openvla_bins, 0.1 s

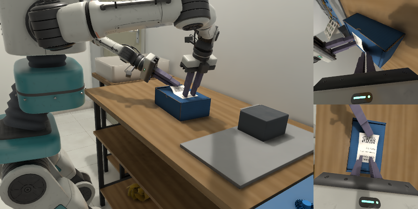R 132 -47 1042, -17 77 62, 90 -14 42, 26. L 84 -86 1125, 84 53 -11, -27 58 77, 6. Base. Camera 1189, 3 -94 -35

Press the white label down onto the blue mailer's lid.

128 128 128 128 128 128 52 128 128 128 128 128 128 14 128 128 128
